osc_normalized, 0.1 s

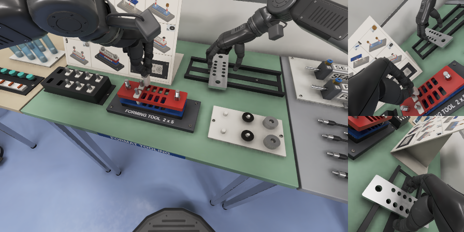R 627 -174 42, 0 0 -100, 28 96 0, 72, tips 15 3 124, 24 90 125, 6 90 125, -10 40 66, -22 39 60. L 487 69 138, 7 -2 -100, -91 40 -7, 0, tips 15 -38 124, 23 -49 125, 7 -57 125, -10 -41 61, -21 -40 55. Camera 160 -1 396, 58 0 -82, 0 -100 0

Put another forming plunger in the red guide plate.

[0.000, 0.000, 0.000, 0.000, 0.000, 0.000, -0.50, 0.000, 0.000, 0.000, 0.000, 0.000, 0.000, 0.000, 0.000, 0.000, 0.000, 0.000, 0.000, 0.000, 0.000, 0.000, 0.002, 0.000, -0.030, 0.002, 0.000, 0.011, 0.99, 0.000, 0.000, 0.000, 0.000, 0.000, 0.000, 0.000, 0.000, 0.000, 0.000, 0.000, 0.000, 0.000, 0.000, 0.000]
